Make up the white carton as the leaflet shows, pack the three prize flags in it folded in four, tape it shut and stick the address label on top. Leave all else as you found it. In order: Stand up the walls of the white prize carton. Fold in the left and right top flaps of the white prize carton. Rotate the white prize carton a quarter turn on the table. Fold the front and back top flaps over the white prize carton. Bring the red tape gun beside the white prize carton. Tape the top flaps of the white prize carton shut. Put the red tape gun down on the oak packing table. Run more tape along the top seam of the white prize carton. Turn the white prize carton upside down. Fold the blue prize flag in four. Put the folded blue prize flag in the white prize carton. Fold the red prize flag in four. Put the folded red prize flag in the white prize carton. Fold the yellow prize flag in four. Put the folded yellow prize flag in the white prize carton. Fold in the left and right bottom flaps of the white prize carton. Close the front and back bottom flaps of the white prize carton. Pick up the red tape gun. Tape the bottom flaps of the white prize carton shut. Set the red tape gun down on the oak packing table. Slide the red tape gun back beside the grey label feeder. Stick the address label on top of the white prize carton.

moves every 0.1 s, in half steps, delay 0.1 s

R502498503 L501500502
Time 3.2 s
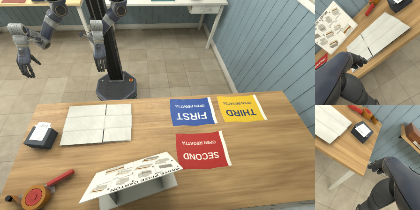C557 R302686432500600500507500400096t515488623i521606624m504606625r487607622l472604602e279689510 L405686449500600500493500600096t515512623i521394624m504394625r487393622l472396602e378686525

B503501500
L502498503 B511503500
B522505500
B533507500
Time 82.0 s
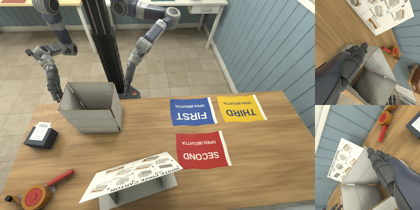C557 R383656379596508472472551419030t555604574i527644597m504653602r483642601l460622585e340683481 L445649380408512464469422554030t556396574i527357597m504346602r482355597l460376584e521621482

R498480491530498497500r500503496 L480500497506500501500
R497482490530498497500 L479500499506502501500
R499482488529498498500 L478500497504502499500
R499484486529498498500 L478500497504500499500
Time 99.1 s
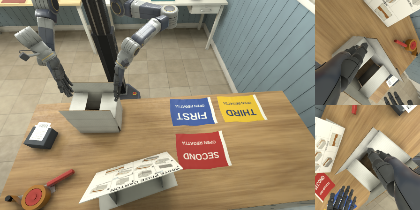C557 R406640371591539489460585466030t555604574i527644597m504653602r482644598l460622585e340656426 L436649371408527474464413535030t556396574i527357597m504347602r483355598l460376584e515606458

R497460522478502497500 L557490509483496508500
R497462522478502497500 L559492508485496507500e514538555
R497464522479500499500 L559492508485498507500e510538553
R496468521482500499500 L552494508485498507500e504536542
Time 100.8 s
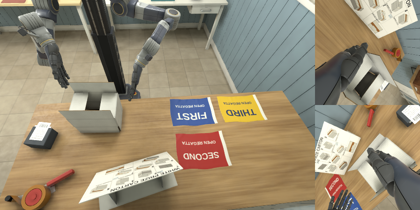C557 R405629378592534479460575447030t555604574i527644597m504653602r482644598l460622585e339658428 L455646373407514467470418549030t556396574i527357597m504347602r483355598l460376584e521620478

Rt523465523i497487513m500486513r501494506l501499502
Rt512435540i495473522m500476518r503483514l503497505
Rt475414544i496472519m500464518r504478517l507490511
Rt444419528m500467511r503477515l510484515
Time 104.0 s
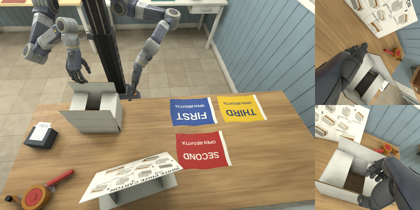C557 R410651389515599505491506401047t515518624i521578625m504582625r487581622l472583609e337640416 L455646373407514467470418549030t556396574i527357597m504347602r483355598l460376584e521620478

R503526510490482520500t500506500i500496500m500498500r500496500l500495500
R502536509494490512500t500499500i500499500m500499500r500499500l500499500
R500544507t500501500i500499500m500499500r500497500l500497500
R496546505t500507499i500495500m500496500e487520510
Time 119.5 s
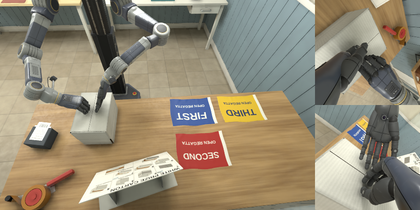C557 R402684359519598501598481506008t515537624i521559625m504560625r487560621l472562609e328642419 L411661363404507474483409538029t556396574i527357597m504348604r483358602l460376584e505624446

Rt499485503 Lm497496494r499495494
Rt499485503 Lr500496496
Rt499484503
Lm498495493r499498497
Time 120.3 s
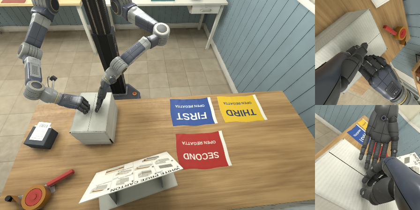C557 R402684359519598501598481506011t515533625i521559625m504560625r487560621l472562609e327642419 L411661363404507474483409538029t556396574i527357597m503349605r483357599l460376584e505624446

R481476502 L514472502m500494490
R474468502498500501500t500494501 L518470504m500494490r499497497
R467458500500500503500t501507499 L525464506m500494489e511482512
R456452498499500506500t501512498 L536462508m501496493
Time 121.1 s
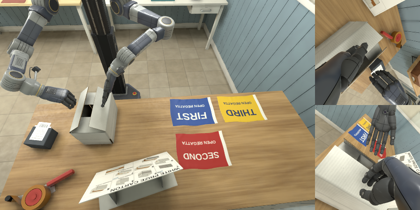C557 R388669358514599501599486506012t515533625i521559625m504560625r487560621l472562609e319636419 L422648364404508473481409538030t556396574i527357597m504345601r482354596l460376584e511618452

hold
R500500503
Lm500498497
Lm500498497
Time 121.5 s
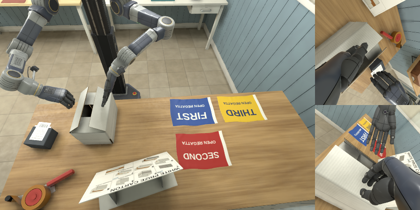C557 R388669358514599501599486506011t515533625i521559625m504560625r487560621l472562609e319636419 L422648363404508473482409538029t556396574i527357597m504347603r482355597l460376584e511619452

L499500506m500498497
Lm500498497
Lm500497496
hold
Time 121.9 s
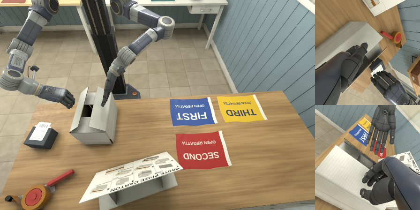C557 R388669358514599501599486506011t515533625i521559625m504560625r487560621l472562609e319636419 L422648364404508473482409538029t556396574i527357597m504348604r482355597l460376584e511619453

hold
R494500499501504502500t500498500i500503500m500503500r500503500l500502500 L499496516489508496500m500498497
R492500496501508502500t500497500i500504500m500504500r500504500l500504500e493492498 L502494529481516492500
R491500494500510503500m500503500l500503500 L504496532480516490500m500497496
R489500496500512503500t500497500i500503500m500502500r500503500l500503500 L504498532480518490500e507512520
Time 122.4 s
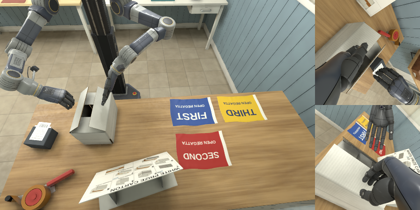C557 R387669357513599501599487502016t515531625i521562625m504563625r487563621l473565609e318635419 L423647368403510479481414547029t556396574i527357597m504349605r482355597l460376584e513620455

R490500497500512503500 L504498532480518490500e507510520
R492500496501512502500t500498500i500502500m500502500r500502500l500502500 L504500532480518490500m500497497
R491502494501510502500 L506500531480518490500
R490500493500510503500t501498500i500502500m500502500r500502500l500502500 L507500530480518490500m500497496
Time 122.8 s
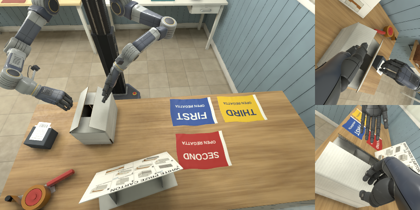C557 R385669356511599500599489493021t514529625i521565625m504565625r487565621l473567609e316636419 L424647375402515491483424563030t556396574i527357597m504346602r482355597l460376584e515623461

R489500496500510503500m500502500 L507500530480518490500m500500499
R490500497500510503500t500497500i500502500m500502500r500502500l500502500 L507500530480518490500m500501501
R489502496500512503500m500502500 L510502530480518490500
R491500494501512502500t500498500i500502500m500502500r500502500l500502500 L512504529481518492500m500501501
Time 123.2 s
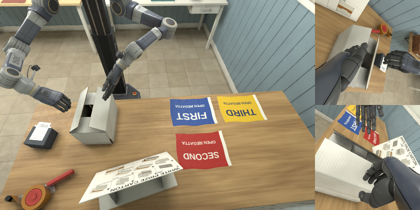C557 R383670354508600500599492485026t515526625i521567625m504567625r487568621l473569609e314636420 L426648381402522502487436576030t556396574i527357597m504346601r482355597l460376584e516627466

R491500494501510502500l500502500 L511504527481518492500
R491500494500510503500t500498500i500502500m500502500r501503500l500503500 L511502527480516490500
R489500496500510503500i500502500l500502500 L512504526480516490500e502510519
R489500496500510503500t500497500i500503500m500502500r500502500l500502500 L514506525480518490500
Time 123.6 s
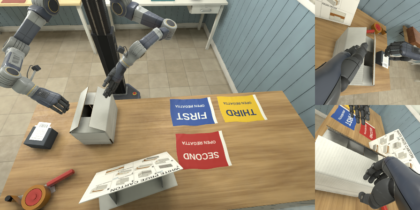C557 R381670352507600500597493477030t515525625i521569625m504569625r488570621l473572609e313636421 L429649387405530510493449586030t556396574i527357597m504347602r482355597l460376584e516632472

R491502494500512503500i500502500m500502500 L514506525482518489500
R491502494501512502500t500498500i500502500m500502500r500502500l500502500 L514504525482518489500
R489500496501510502500m500502500 L515506523480518490500
R489500496500510503500t500498500i500502500m500502500r500502500l500502500 L517506522480518490500
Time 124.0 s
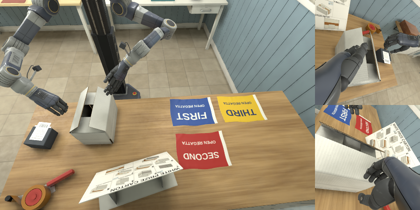C557 R378671350505600500595495468035t515522625i521572625m504572625r488572622l473574609e312636421 L433651393410540518502463593030t556396574i527357597m504347602r482355597l460376584e516635477

R491500494500510503500 L517506522480518490500
R491500494500510503500t500497500i500502500m500502500r500502500l500502500 L517506519480518490500
R489500496500512503500 L519508518481518492500
R491500494501512502500t500497500i500502500m500502500r500502500l500503500 L519508518481518492500
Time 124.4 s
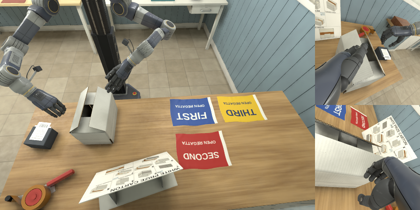C557 R376671349503600500592497461039t515520625i521574625m504574625r488574622l473576609e311636421 L437653397416549523513477597030t556396574i527357597m504347602r482355597l460376584e516639481

R491502494501510502500r500502500l500502500 L518506517480518490500e498504507
R491504494500510503500t500498500i500502500m500502500r500502500l500502500 L519506515480516490500
R492504493500510503500m500502500r500502500 L521508514480516490500
R492504493500510503500t501498500i500502500m500503500r500502500l500502500 L521506514480518490500
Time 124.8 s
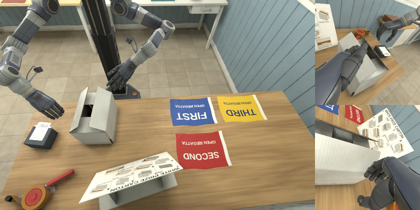C557 R374672347501600500588499453044t514517625i521576625m504576625r488577622l473579609e311635422 L442656400423559525525491597030t556396574i527357597m504347602r482355597l460376584e515641484

R492506493500512503500m500502500 L523506513482518489500
R494506492500512500500t500497500i500503500m500502500r500502500l500502500 L521506511482518489500
R493508490500510500500t500498500i500502500 L520506510480518490500
R493508490500510500500t500498500i500502500m500502500r500503500l500502500e500494497 L520506510480518490500
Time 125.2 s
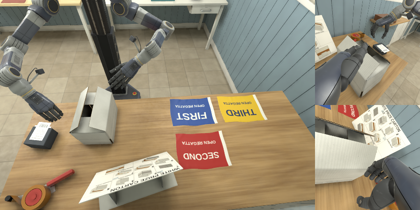C557 R373673345500600500584500446049t515515625i521579625m504579625r487579622l473581609e311635422 L448658402432568526538503593030t556396574i527357597m504347602r482355597l460376584e514643486

R493510490500512500500r500502500 L522504509480518490500
R493510490500512500500t500498500i500502500m500502500r500502500l500503500 L523504507480518490500
R496512491500510500500 L522504506480516490500e502496499
R496512488498510501500t500497500i500503500m500502500r500502500l500502500 L524504505480516490500
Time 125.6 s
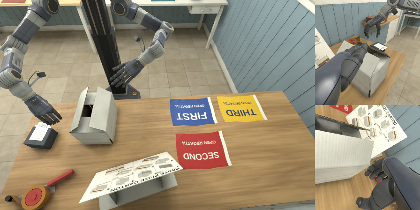C557 R372676342500600501579501439053t515513625i521580625m504581625r487581621l473584609e311635422 L453659404440577523551514585030t556396574i527357597m504347602r482355597l460376584e513644487

R496514488498512501500 L524504505482518489500
R496514488500512500500t500497500i500502500m500502500r500503500l500502500 L521502504482518489500
R494514489499510498500m500502500r500502500 L521500501480518490500
R494512489499510498500t500498500i500502500m500503500r500502500l500502500 L521500501480518490500
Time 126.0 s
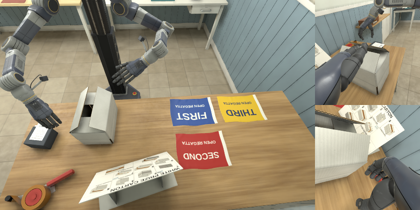C557 R371679339500600501574501432058t515510625i521583625m504583625r487584621l473586609e312636421 L459661404450585518563522575030t556396574i527357597m504347602r482355597l460376584e514644487

R494512489500512500500 L520500500481518492500
R496512488500512500500t500498500i500503500m500502500r500502500l500501500 L522500499480518490500
R496514488498510501500l500501500 L522500499480516490500
R496514488498510501500t500497500i500502500m500502500r500503500l500502500 L522498499482516489500e506488491
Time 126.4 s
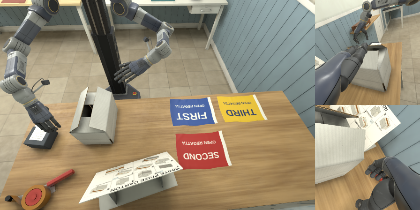C557 R370683335500600500567501425063t515508625i521586625m504586625r487586621l473588609e314637421 L465661403459591509575528560030t556396574i527357597m504347602r482355597l460376584e513644485

R494512489500512500500r500502500l500501500 L520496497482518489500e506486488
R494512489500512500500t500498500i500502500m500502500r500502500l500502500 L519496495480518490500e503492488
R496512488499510498500 L519496495480518490500e503494488
R496514488500510500500t500498500i500502500m500502500r500502500l500502499 L519496495480516490500e503492488
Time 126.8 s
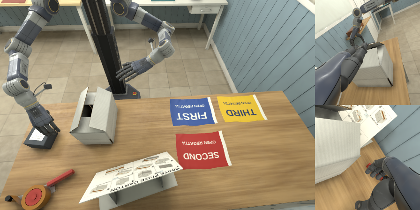C557 R369686332500600500561501421067t515506625i521588626m504588625r487588622l473590609e315637420 L470661401466594502584530546030t556396574i527357597m504347602r482355597l460376584e514642484

R494514489500512500500 L518494494480516490500
R494510489498510501500 L516492495483516491500
R498506497498506501500l499503499 L509494498491510494500
L501498502496504498500
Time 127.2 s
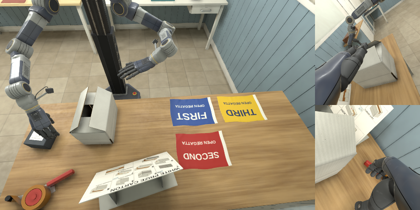C557 R369689330499600500555501416070t515505625i522589626m504589625r487590622l473589609e317637420 L474660399472596492590529531030t556396574i527357597m504347602r482355597l460376584e515640482

hold
hold
L498498501
B505500500
B513500500
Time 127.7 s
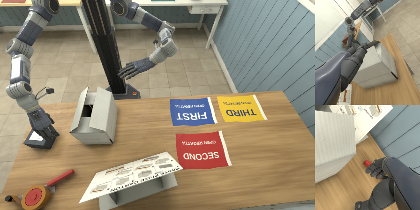C557 R369689330499600500554501416070t515504625i522589626m504589625r487590622l473590609e317637420 L474660399472596492591529530030t556396574i527357597m504347602r482355597l460376584e515640481

R499502498 B523500500
R498504494502500499500 B531500500
B538500500
B544500500
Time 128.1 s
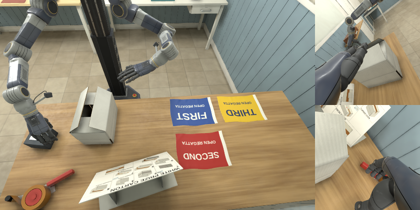C557 R369689321499600500554500416070t515504625i522589626m504589625r487590622l473590609e318637410 L475659391472596491591529530030t556396574i527357597m504347602r482355597l460376584e515640472

B548500500
B549500500
B548500500
B547500500
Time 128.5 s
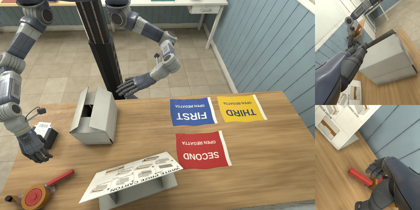C557 R371689299500600500554501416070t515504625i522589626m504589625r487590622l473590609e319637390 L476660369472596492591529530030t556396574i527357597m504347602r482355597l460376584e517640451

B544500500
B539500500
B532500500
B524500500
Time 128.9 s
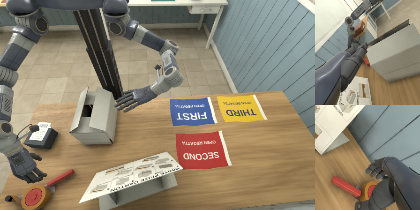C557 R372689278500600501554501416070t515504625i522589626m504589625r487590622l473590609e321637367 L478660347472596492591529530030t556396574i527357597m504347602r482355597l460376584e518640429

B514500500
B505500500
hold
hold
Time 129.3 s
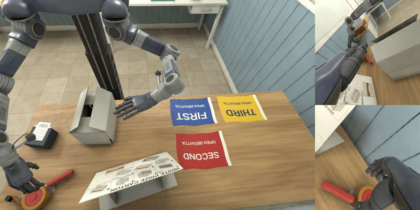C557 R372689272500600501554501416070t515504625i522589626m504589625r487590622l473590609e320637363 L478660342472596492591529530030t556396574i527357597m504347602r482355597l460376584e519640425

hold
hold
R500502497
hold
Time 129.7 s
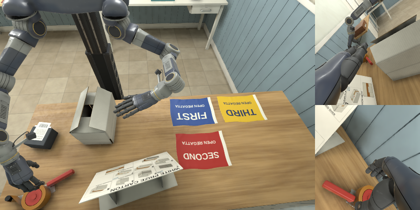C557 R372689273500600500554501416070t515504625i522589626m504589625r487590622l473590609e321637363 L478660343472596492591529530030t556396574i527357597m504347602r482355597l460376584e519640425

hold
hold
hold
L498500501
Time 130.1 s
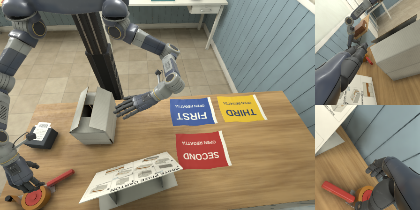C557 R372689273500600500554501416070t515504625i522589626m504589625r487590622l473590609e321637363 L478660343472596492591529530030t556396574i527357597m504347602r482355597l460376584e519640425

R498508501e506508498 L498508501e499508496
R498522501e503522498 L498522501e499522496
R500538503e503536498 L498536501e499536496
R500546503e504544499 L498546501e498544497
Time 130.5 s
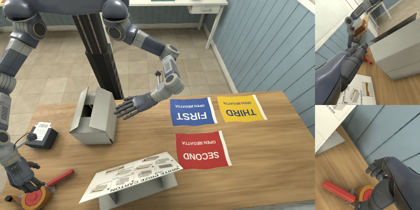C557 R372692273500600500554501416070t515504625i522589626m504589625r487590622l473590609e321640363 L478662343472596492591529530030t556396574i527357597m504347602r482355597l460376584e519643425

R500548503e507544500 L497548502e498546497
R497540502e504540499 L498542504e499540498
R497536502e503538498 L498536504e500538497
R498536504e503540498 L500536503e499538496
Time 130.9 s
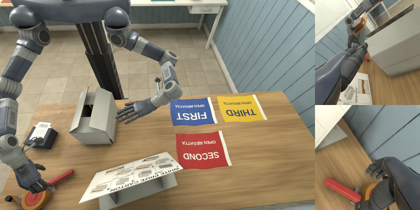C557 R373702273500600500554501416070t515504625i522589626m504589625r487590622l473590609e322649363 L478673343472596492591529530030t556396574i527357597m504347602r482355597l460376584e518653425

R500536503e503538498 L498538501e499538496
R500532503e503536498 L498534501e501536494
R498520501e500528497 L497520502e504528495
hold
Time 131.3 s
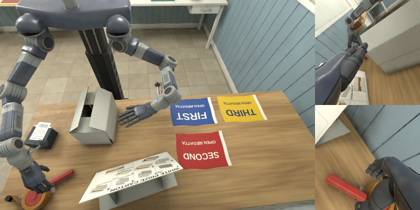C557 R373710273500600500554501416070t515504625i522589626m504589625r487590622l473590609e322658363 L478681343472596492591529530030t556396574i527357597m504347602r482355597l460376584e518661425

hold
hold
hold
hold
